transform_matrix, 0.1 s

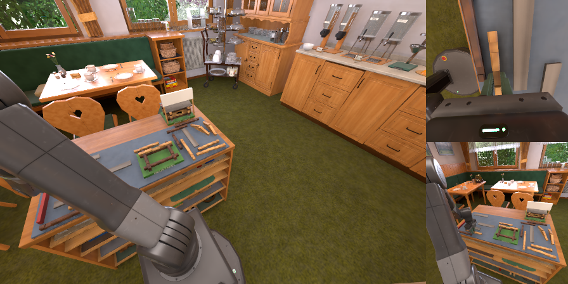R 423 235 785, 0 0 -100, 100 -1 0, 15. Base. Camera -99 -42 1402, 61 -38 -70, -53 -85 0
matrix: 0.012 1.000 0.002 0.423 1.000 -0.012 0.002 0.235 0.002 0.002 -1.000 0.785; gripper: 0.015
base: 0.000 0.000 0.000

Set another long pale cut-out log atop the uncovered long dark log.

matrix: 0.012 1.000 0.002 0.423 1.000 -0.012 0.002 0.235 0.002 0.002 -1.000 0.797; gripper: 0.009
